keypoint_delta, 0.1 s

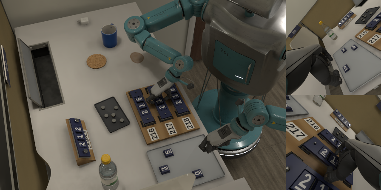R 75 1206 903, 0 100 0, -94 0 -34, 28, tips 16 17 108, 16 77 108, 6 45 63. L 256 1070 592, 0 100 0, 95 0 33, 22, tips 16 -21 107, 16 -73 108, 7 -44 74. Base. Camera 1228, 0 79 62, 100 0 0

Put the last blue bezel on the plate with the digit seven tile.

R500498500504500502496500498t499498501i499502501m500500500 L500500500t500500500i500501500m500500499 B500500500
